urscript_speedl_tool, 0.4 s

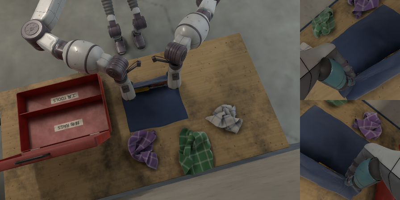R -153 1151 411, -9 93 36, 20 37 -91, 0, tips 21 49 154, 28 66 155, 5 60 154. L 69 1152 466, -7 93 35, -21 -36 91, 0, tips 21 -49 154, 30 -65 155, 5 -61 154. Base. Camera 2020, -3 96 29, 100 4 0

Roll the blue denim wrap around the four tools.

speedl(in_tool([0.000, 0.022, -0.001, -0.13, 0.02, -0.01]), a=5) # right
rq_move(254) # right
set_thumb([0.000, 0.000, 0.000]) # right
set_index([0.000, 0.000, 0.000]) # right
set_middle([0.000, 0.000, 0.000]) # right
speedl(in_tool([0.000, -0.022, -0.002, 0.12, 0.00, 0.01]), a=5) # left
rq_move(255) # left
set_thumb([0.000, 0.000, 0.000]) # left
set_index([0.000, 0.000, 0.000]) # left
set_middle([0.000, 0.000, 0.000]) # left
set_base([0.000, 0.000, 0.000])
